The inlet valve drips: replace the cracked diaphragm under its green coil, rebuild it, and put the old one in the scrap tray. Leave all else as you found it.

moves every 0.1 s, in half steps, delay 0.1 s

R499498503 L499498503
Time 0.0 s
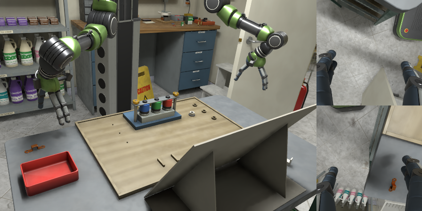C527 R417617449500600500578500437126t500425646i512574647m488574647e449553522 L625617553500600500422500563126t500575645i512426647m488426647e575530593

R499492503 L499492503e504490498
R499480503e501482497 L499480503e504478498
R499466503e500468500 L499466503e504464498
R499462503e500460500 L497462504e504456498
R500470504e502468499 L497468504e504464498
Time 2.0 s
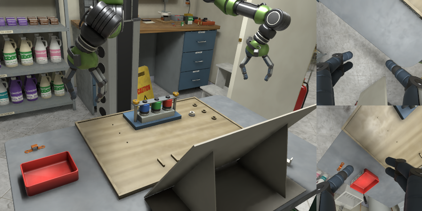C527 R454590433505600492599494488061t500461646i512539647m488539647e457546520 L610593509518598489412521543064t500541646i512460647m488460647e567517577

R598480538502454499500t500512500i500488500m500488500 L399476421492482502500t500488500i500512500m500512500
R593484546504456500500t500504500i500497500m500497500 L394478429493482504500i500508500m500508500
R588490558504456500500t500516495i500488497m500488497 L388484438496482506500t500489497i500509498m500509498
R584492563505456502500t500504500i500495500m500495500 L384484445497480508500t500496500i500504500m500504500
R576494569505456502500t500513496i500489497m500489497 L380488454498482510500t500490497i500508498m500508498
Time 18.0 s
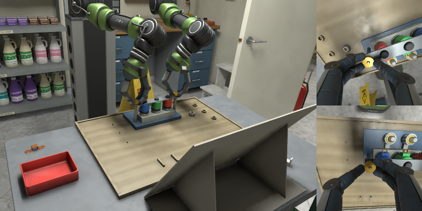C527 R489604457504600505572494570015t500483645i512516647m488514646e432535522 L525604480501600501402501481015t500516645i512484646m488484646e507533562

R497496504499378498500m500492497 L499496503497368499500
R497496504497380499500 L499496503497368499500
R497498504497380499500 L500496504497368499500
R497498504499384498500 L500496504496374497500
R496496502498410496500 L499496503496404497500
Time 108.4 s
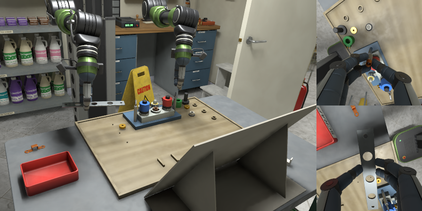C527 R451598435491600503474494596022t500480645i512519646m488518646e408545526 L531595481500599510499510401000t500510645i512490647m488497644e500541573

L610556552
L596572547
L578586539
L551582525
L527568513
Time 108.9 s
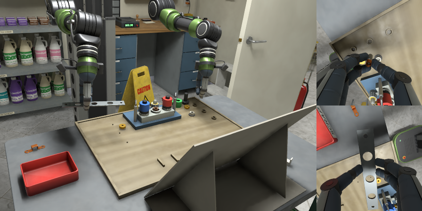C527 R451598435491600503474494596022t500480645i512519646m488518646e408545526 L554609491499599511499511401000t500510645i512490647m488497644e508541576

L508542507
hold
hold
L497498504
hold
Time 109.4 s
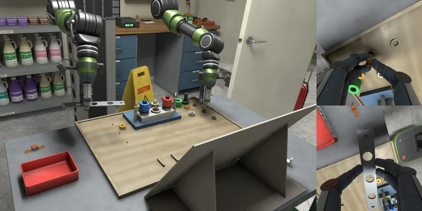C527 R451598435491600503474494596022t500480645i512519646m488518646e408545526 L558619493500599511499511401000t500510645i512490647m488497644e511539574

hold
L498502501501500497500
L498508501503500496500
L498514501t500495498i500511495
L498518501501500497500
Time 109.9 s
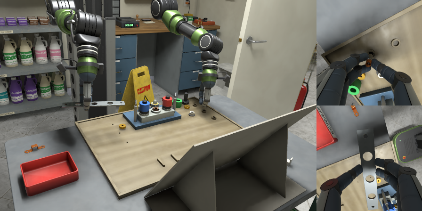C527 R451598435491600503474494596022t500480645i512519646m488518646e408545526 L557620493501599511499511401000t500510645i512490647m488497644e511539574

L499520503
L497518504
L499510503
hold
hold
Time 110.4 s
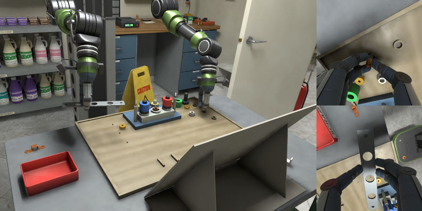C527 R451598435491600503474494596022t500480645i512519646m488518646e408545526 L557624493502599512499512401000t500510645i512490647m488497644e511539573

hold
Lt500497499i500505498
Lt500501500i500501500
Lt500502500i500499500m500498500
Lt500503500i500498500m500497500
Lt500503499i500496499m500495500
